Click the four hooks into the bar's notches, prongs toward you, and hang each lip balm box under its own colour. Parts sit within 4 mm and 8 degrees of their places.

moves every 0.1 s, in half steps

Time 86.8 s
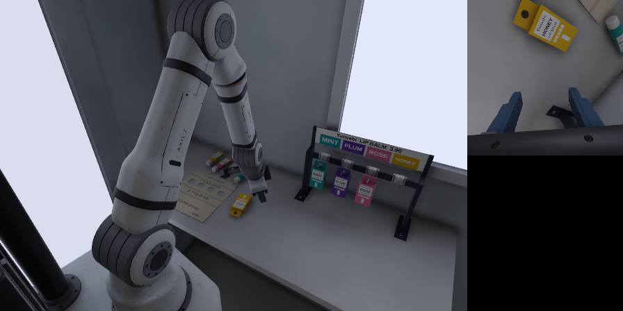C534 R520669439520592534483469593061e489530388

R462506515480466496500
R464506516480466496500
R465510515479466497500
R465514515480466499500
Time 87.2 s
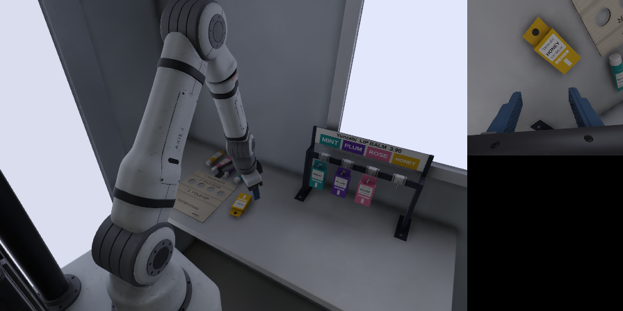C534 R513671443515596525460483590061e485531392

R465518512482466500500
R467520511481466503500
R471524510481466503500
R475530509480466505500
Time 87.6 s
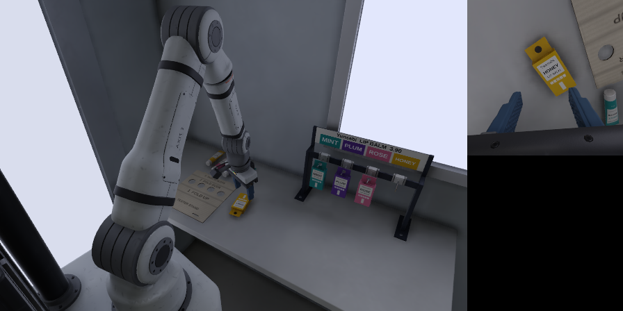C534 R507676445509599514439494579061e483534397

R478536506481466506500
R484540503483468508500
R489542502485472508500
R493538501487478506500
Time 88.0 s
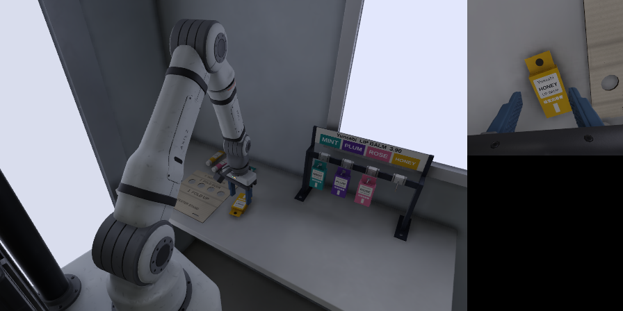C534 R503684446502600503423499564061e485541405

R496530498491484505500
R499516499
R500504497499498501500
hold
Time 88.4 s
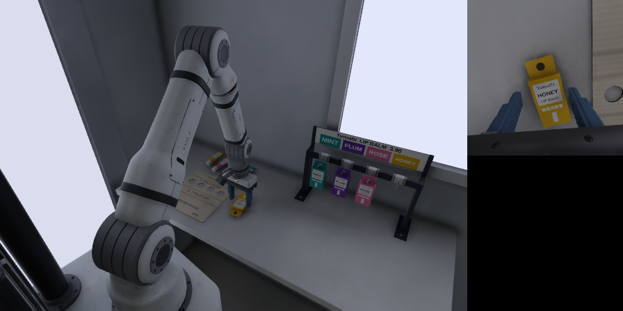C534 R503687446500600500420500560061e486545408

R500500500
R500502503
R498514504
R497526505500498500500
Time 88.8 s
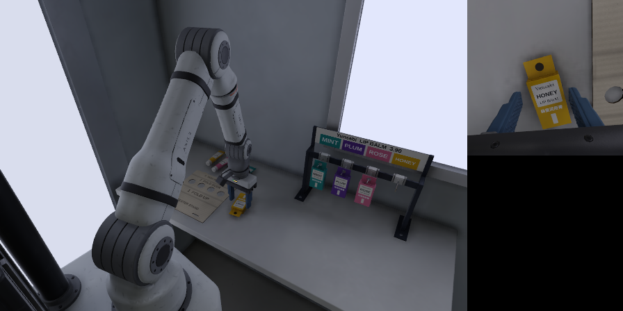C534 R503689446500600500420500560061e486546408

R498532504
R499528501
R500516500501500499500
hold
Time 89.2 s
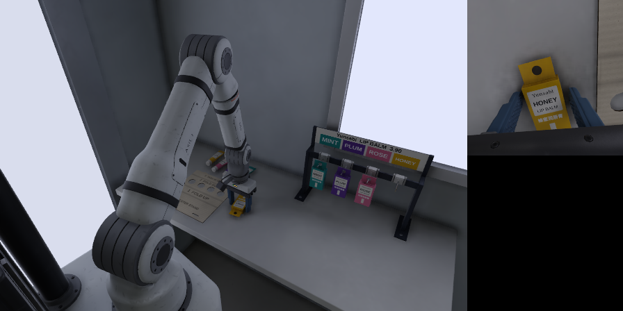C534 R503694447500600500420500559061e487550411

hold
R500500500500500500482
hold
hold
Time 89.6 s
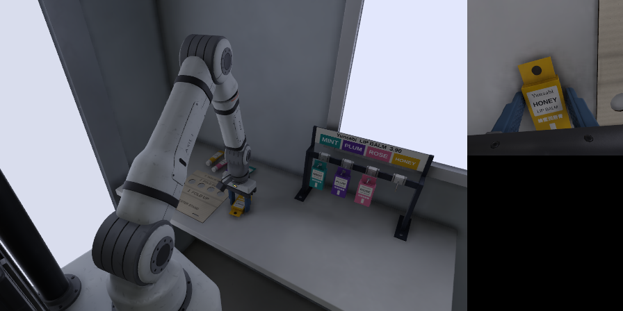C534 R503694447500600500420500559050e487550412

hold
hold
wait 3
R499498499499500501511
R497496497
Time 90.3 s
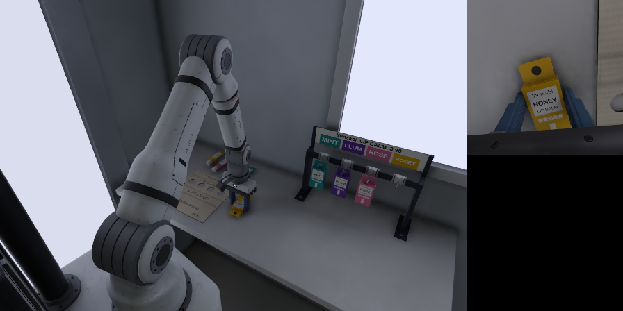C534 R503694447500600500419500559049e487550412

R499484499
R500472500
R500466500
R501468499
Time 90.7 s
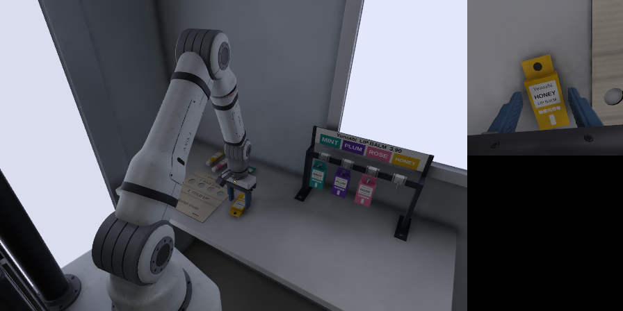C534 R502688446500600500420500559060e486546409

R500480500
R500492500
hold
hold
R499516499
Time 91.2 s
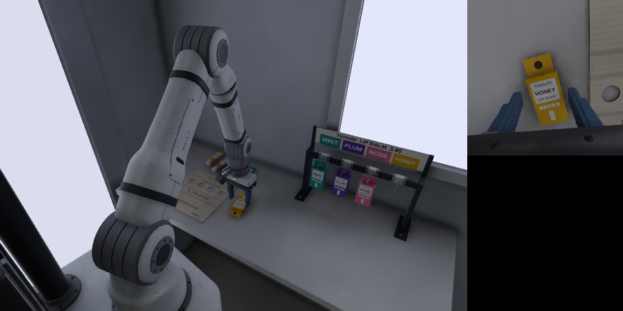C534 R503687446500600500420500559060e485545408

R499530499
R500536500
R500530500
R500518500
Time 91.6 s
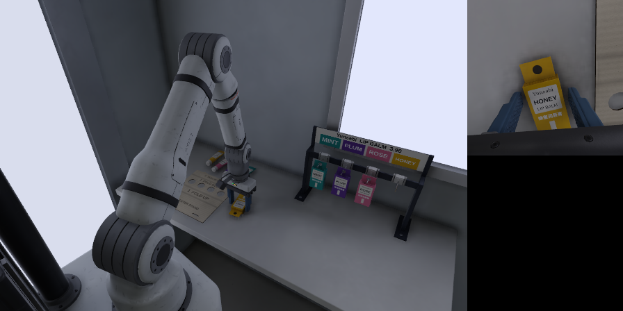C534 R502693446500600500420500559060e487549411

hold
R500500500
R499500499500500500483
hold
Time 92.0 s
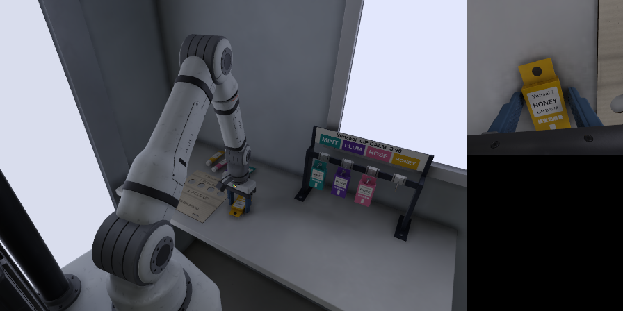C534 R502694446500600500420500559055e487550412

R500500500
hold
hold
hold
R500498500501500499512
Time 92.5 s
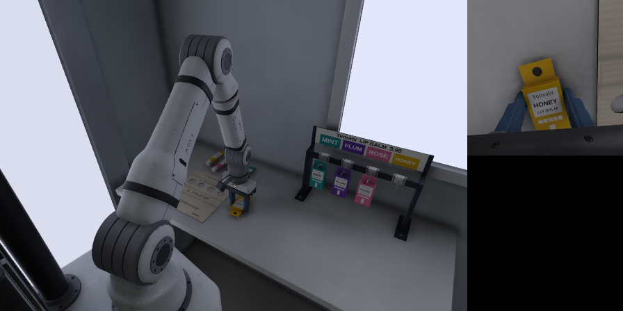C534 R502694446500600500420500559048e487550412

R501496499
R501484499
R500472500
R500464500
